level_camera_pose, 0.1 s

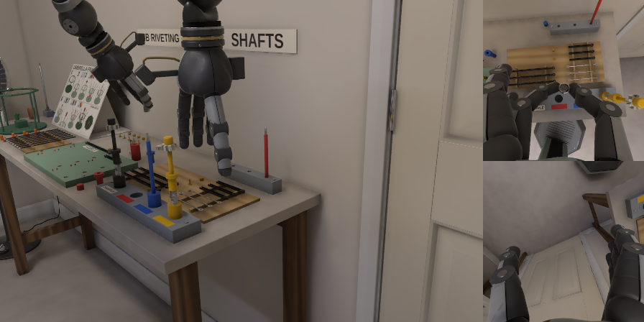R -55 191 633, 0 100 0, -33 0 94, 126, tips 0 -75 145, 23 74 147, 0 74 147, -23 74 147. L -240 191 1057, 43 83 35, 56 6 -83, 10, tips 0 15 144, 23 -78 145, 0 -12 146, -23 -78 145. Base. Camera 465, -1 32 95, 100 4 0
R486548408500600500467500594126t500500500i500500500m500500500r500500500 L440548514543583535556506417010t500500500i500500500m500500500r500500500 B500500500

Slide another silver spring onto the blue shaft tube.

L442549502545583533552505415000t500489495m500516493
